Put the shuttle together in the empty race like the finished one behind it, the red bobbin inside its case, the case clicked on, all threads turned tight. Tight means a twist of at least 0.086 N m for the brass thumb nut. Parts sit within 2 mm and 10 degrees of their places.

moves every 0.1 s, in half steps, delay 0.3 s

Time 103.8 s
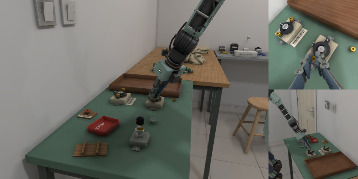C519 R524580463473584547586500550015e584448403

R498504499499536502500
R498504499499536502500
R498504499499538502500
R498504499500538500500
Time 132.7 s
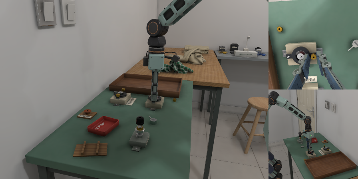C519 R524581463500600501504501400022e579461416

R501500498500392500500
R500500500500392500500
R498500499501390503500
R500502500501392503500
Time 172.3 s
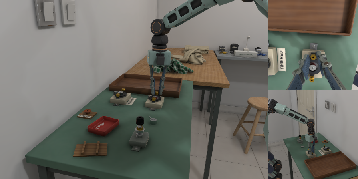C519 R529581481500600500599500515023e589476428

hold
hold
R500500500500502500486
hold
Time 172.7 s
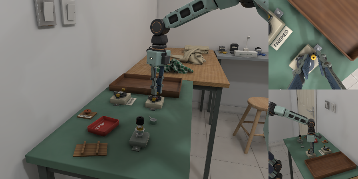C519 R529581481500600500574500567023e592479430

hold
hold
hold
R500500500500500500493
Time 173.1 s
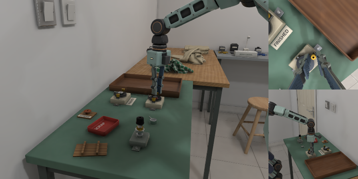C519 R529581481500600500574500567016e592479429

hold
hold
R500500500498546499500
R500500500498592499500
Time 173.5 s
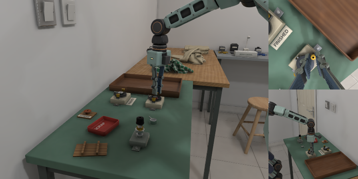C519 R529581481500600500574500567015e592479429

R500500500498608499500
R500500500498608499500e483484488
R500500500498610499500
R500500500498608499500
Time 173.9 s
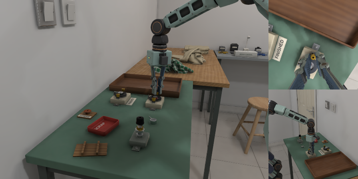C519 R529581481500600500596500529015e590477428

R501500498499608497500
R501500498499610497500
R501500498499610497500
R501500498498610499500e476490488
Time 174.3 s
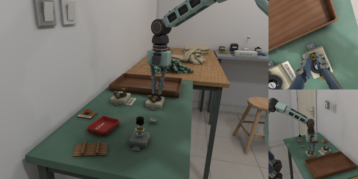C519 R529581481499600500586501449015e585473426

R500500500496608499500
R500500500496610499500
R501500498499608497500
R501500498499610497500
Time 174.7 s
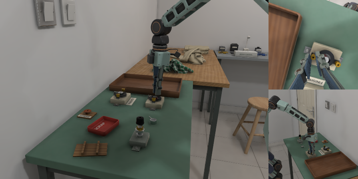C519 R529581481499600501519501402015e580469422

R500500500498610499500
R500500500498608499500
R500500500498610499500
R500500500498608499500e476498490
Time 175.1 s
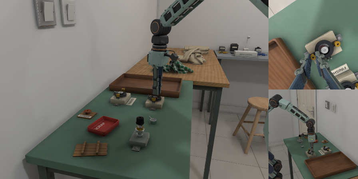C519 R529581481500600500441500420015e573467419

R500500500498608499500
R500500500498608499500
R500500500499608497500
R500500500499608497500
